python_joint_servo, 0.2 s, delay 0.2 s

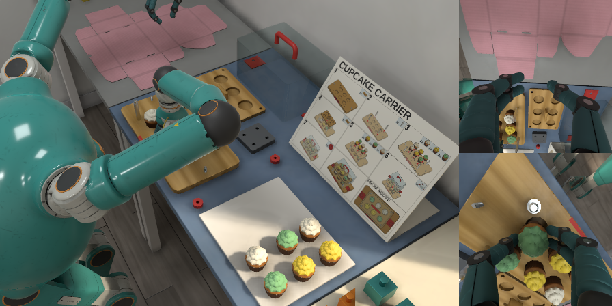R joints 138 52 -96 120 109 -71 -48, 385 -34 65, 0 1 -100, -76 64 0, 41, tips 0 -34 145, 12 25 147, -12 25 146. L joints 133 79 -92 66 -72 102 16, 576 400 201, -1 0 -100, 100 0 -1, 37, tips 0 28 146, 12 -26 147, -12 -26 147. Torso joints 381. Base. Camera 27 -941 1044, 35 59 -73, 86 -52 -1
right.servo_j([2.407, 0.902, -1.669, 2.101, 1.896, -1.239, -0.831])
right.gripper.move(0.041)
right.move_thumb(0.000, -0.034, 0.145)
right.move_index(0.012, 0.025, 0.147)
right.move_middle(-0.012, 0.025, 0.146)
left.servo_j([2.324, 1.374, -1.607, 1.159, -1.258, 1.782, 0.285])
left.gripper.move(0.037)
left.move_thumb(0.000, 0.028, 0.146)
left.move_index(0.012, -0.026, 0.147)
left.move_middle(-0.012, -0.026, 0.147)
torso.move(0.381)
base.move(0.000, 0.000, 0.000)

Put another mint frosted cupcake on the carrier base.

right.servo_j([2.391, 0.888, -1.677, 2.106, 1.872, -1.225, -0.813])
right.gripper.move(0.026)
right.move_thumb(0.000, -0.029, 0.145)
right.move_index(0.012, 0.022, 0.146)
right.move_middle(-0.012, 0.020, 0.145)
